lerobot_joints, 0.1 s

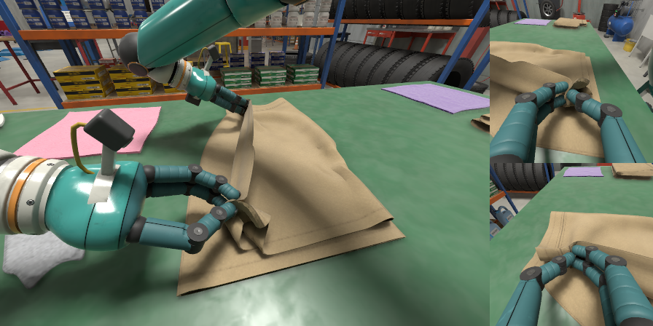R joints 82 31 -89 44 57 -112 -133, 532 -382 869, -27 -81 -53, -95 31 1, 0, tips 0 -3 142, 12 9 145, -12 6 146. L joints 57 29 -65 95 -65 49 -162, 291 -141 870, -43 -81 -40, -88 47 0, 0, tips 0 2 142, 12 -12 146, -12 -14 146. Torso joints 478. Base. Head -43 37. Camera 171 -60 1045, 58 -54 -60, -68 -73 0
{"right_j1.pos": 81.8, "right_j2.pos": 31.3, "right_j3.pos": -89.1, "right_j4.pos": 43.9, "right_j5.pos": 57.5, "right_j6.pos": -111.6, "right_j7.pos": -132.7, "right_grip.pos": 0, "right_thumb_x.pos": 0.0, "right_thumb_y.pos": -2.8, "right_thumb_z.pos": 142.5, "right_index_x.pos": 11.5, "right_index_y.pos": 9.1, "right_index_z.pos": 144.6, "right_middle_x.pos": -11.5, "right_middle_y.pos": 6.3, "right_middle_z.pos": 146.5, "left_j1.pos": 57.3, "left_j2.pos": 28.5, "left_j3.pos": -65.4, "left_j4.pos": 94.5, "left_j5.pos": -65.1, "left_j6.pos": 49.5, "left_j7.pos": -161.7, "left_grip.pos": 0, "left_thumb_x.pos": 0.0, "left_thumb_y.pos": 1.7, "left_thumb_z.pos": 142.1, "left_index_x.pos": 11.5, "left_index_y.pos": -12.4, "left_index_z.pos": 146.3, "left_middle_x.pos": -11.5, "left_middle_y.pos": -14.5, "left_middle_z.pos": 145.5, "t1.pos": 477.8, "forward.pos": 0.0, "left.pos": 0.0, "turn_left.pos": 0.0, "pan.pos": -43.1, "tilt.pos": 37.2}

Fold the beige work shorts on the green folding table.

{"right_j1.pos": 81.8, "right_j2.pos": 30.0, "right_j3.pos": -90.3, "right_j4.pos": 43.8, "right_j5.pos": 56.1, "right_j6.pos": -111.5, "right_j7.pos": -133.1, "right_grip.pos": 0, "right_thumb_x.pos": 0.0, "right_thumb_y.pos": 12.6, "right_thumb_z.pos": 133.4, "right_index_x.pos": 11.5, "right_index_y.pos": -3.8, "right_index_z.pos": 138.7, "right_middle_x.pos": -11.5, "right_middle_y.pos": -10.9, "right_middle_z.pos": 138.0, "left_j1.pos": 55.6, "left_j2.pos": 28.6, "left_j3.pos": -64.0, "left_j4.pos": 93.5, "left_j5.pos": -63.3, "left_j6.pos": 50.8, "left_j7.pos": -164.8, "left_grip.pos": 0, "left_thumb_x.pos": 0.0, "left_thumb_y.pos": -13.0, "left_thumb_z.pos": 133.5, "left_index_x.pos": 11.5, "left_index_y.pos": 5.7, "left_index_z.pos": 138.2, "left_middle_x.pos": -11.5, "left_middle_y.pos": -0.2, "left_middle_z.pos": 139.4, "t1.pos": 477.8, "forward.pos": 0.0, "left.pos": 0.1, "turn_left.pos": 0.0, "pan.pos": -43.0, "tilt.pos": 37.2}
